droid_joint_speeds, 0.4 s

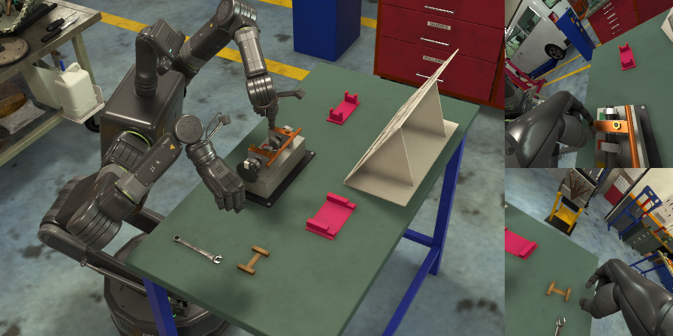R joints 155 72 -101 118 86 -105 68, 424 -368 1051, 0 0 -100, 87 -49 0, 10, tips 15 29 125, 15 65 126, 6 44 74, -10 40 66, -21 39 59. L joints 149 -1 -118 84 132 -111 165, 434 37 991, -1 0 -100, 16 -99 -1, 0, tips 15 -36 124, 16 -58 125, 6 -44 71, -10 -40 63, -21 -39 57. Torso joints 151. Camera 797 -1372 2119, -22 71 -67, 97 23 -7

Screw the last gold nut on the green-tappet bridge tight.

[0.00, -0.01, 0.00, 0.00, 0.00, 0.00, 0.00, 0.89, 0.000, 0.000, 0.000, 0.000, 0.000, 0.000, 0.000, 0.000, 0.000, 0.000, 0.000, 0.000, 0.000, 0.000, 0.000, 0.04, 0.45, 0.40, 0.84, -0.96, 0.48, -1.27, 1.00, 0.000, 0.000, 0.000, 0.000, 0.000, 0.000, 0.000, -0.001, -0.006, 0.000, 0.001, -0.004, -0.001, 0.000, -0.004, 0.000]
